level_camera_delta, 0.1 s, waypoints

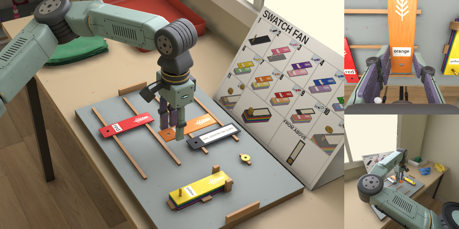R 14 790 922, 0 100 0, 51 0 -86, 39. Base. Camera 903, 1 63 78, 100 -1 0

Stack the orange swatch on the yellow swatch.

R518505403500499500491 B500499500
